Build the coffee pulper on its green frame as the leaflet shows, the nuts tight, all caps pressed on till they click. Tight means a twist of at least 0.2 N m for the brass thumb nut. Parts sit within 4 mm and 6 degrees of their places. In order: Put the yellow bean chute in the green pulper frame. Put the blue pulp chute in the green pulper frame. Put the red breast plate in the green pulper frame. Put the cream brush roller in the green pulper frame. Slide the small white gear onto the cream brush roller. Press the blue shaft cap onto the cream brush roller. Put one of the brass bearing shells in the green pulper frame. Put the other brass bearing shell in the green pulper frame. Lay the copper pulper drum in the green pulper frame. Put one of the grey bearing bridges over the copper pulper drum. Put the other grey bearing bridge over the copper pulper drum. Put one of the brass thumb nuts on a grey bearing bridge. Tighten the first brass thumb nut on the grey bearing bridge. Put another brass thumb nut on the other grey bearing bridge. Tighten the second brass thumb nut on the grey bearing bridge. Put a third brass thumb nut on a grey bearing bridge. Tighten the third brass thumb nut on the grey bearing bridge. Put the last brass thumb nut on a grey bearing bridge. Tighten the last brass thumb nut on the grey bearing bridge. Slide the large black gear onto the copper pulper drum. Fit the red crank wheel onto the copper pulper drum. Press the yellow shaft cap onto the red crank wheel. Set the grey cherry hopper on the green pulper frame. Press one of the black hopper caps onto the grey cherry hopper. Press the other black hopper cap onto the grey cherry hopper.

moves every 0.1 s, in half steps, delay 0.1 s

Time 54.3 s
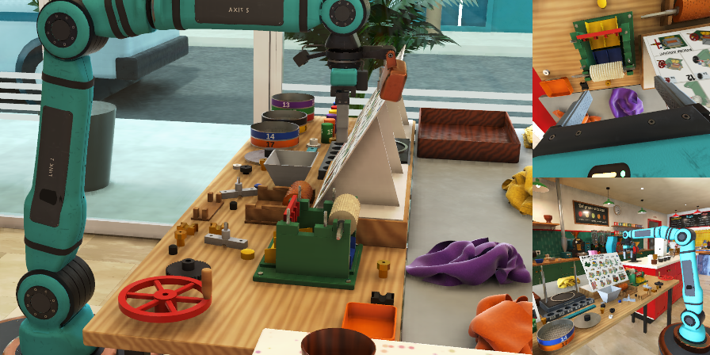C518 R536592624501600500507500600110

R485452623502484501500
R485464630502486501500
R485472632500486500500
R486478634500482500500
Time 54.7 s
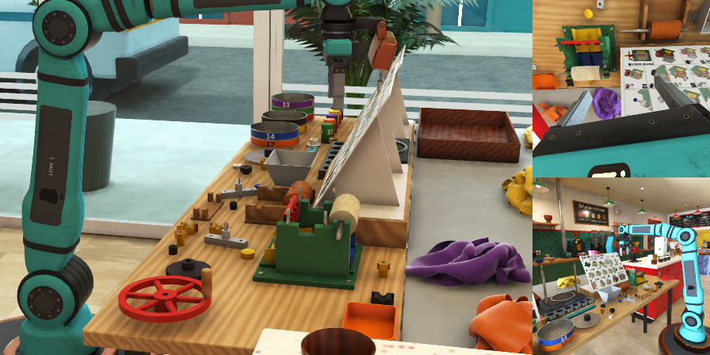C518 R534584644501600500498500600110

R486482634502476501500
R484486634502472501500
R485490632502472501500
R484492634502472501500
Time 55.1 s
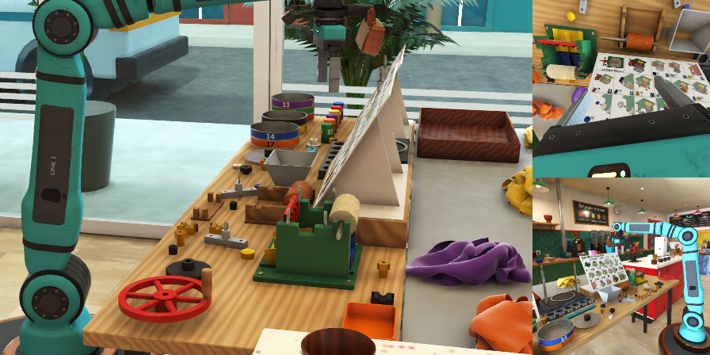C518 R532581668500600500484500599110

R486494634502474501500
R486494634502476501500
R486496634502476501500
R484498634502478501500
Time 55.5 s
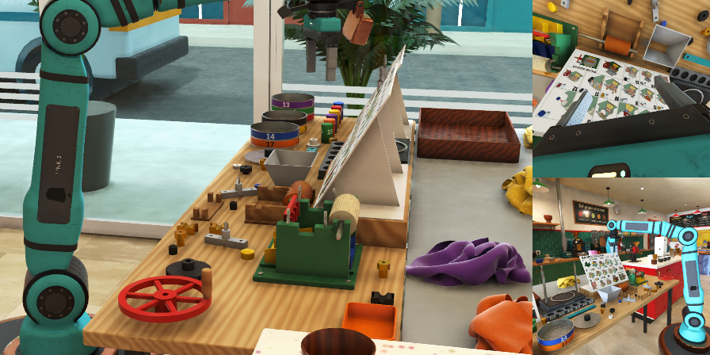C518 R529579695500600499466501594110

R486500632502478501500
R485500632500478500500
R485500632500478500500
R484502634502478501500
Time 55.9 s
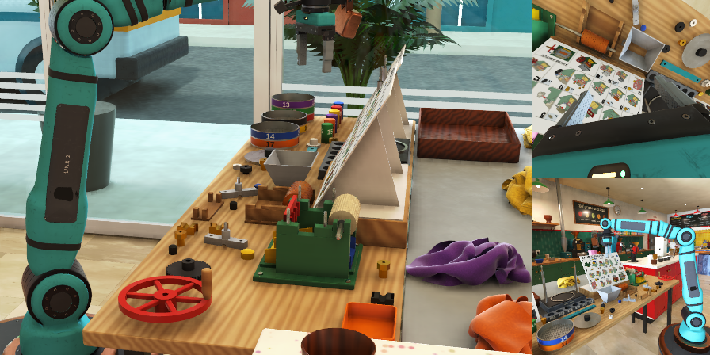C518 R527579716500600499454501589110

R486502634502478501500
R486502632502476501500
R486504632502476501500
R486504632502474501500
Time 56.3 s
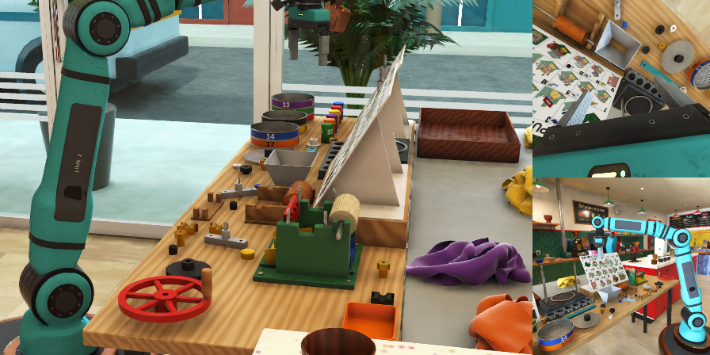C518 R525579741500600499442501581110

R486504632503474499500
R486506632502474501500
R485508632502476501500
R485510632500482500500
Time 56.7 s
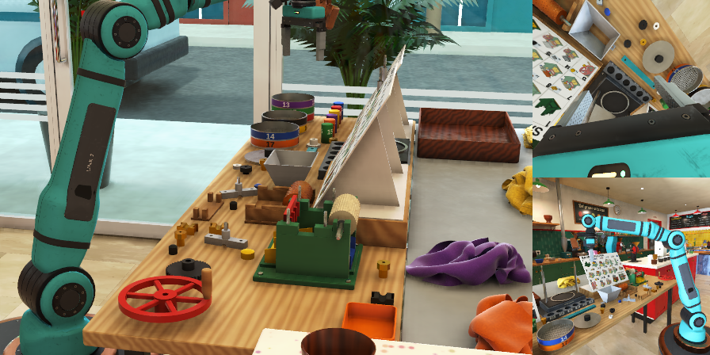C518 R522580765500600499429501571110

R485512632
R485512632
R485514630
R485520630
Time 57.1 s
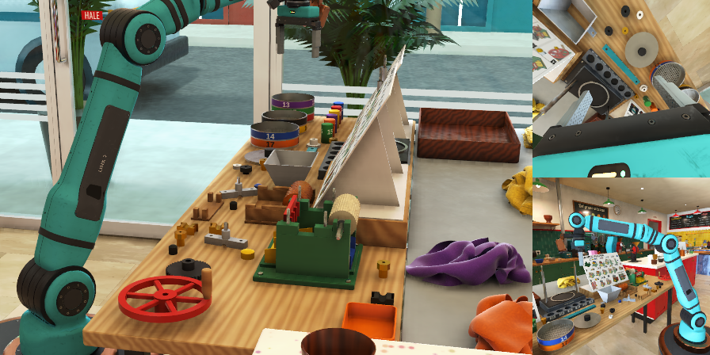C518 R520583790501600499424501565110

R485524623
R487522605
R489518580
R492508544
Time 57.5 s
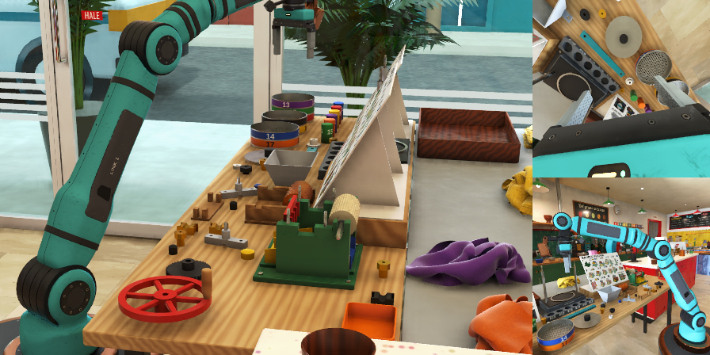C518 R518587813501600499424501565110

R494502517
hold
R499496497
hold
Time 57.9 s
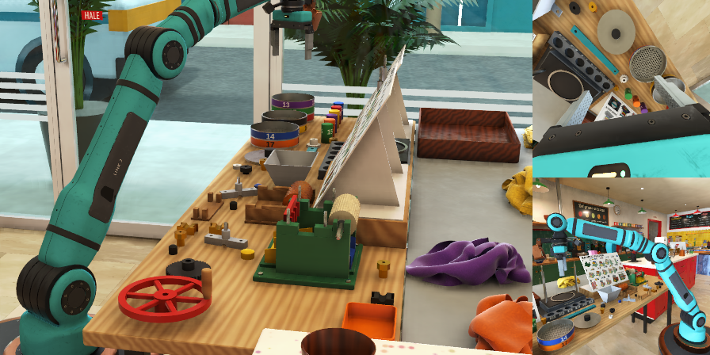C518 R517589818500600499424501565110

hold
hold
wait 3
R500498500503500499500
R503504503503498499500
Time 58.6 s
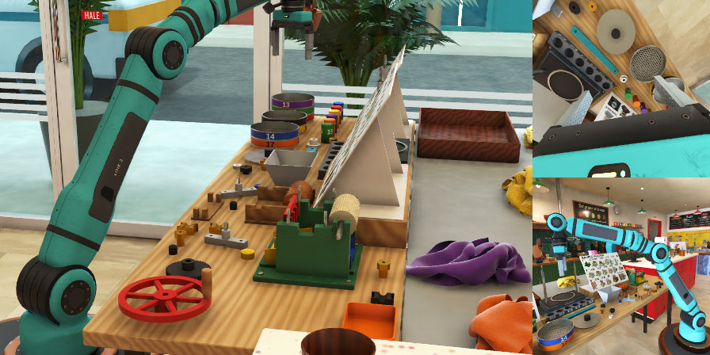C518 R517589819500600499424501565110

R510522509503498499500
R518548516503496497470
R527578526511488493500
R534596532519478487460
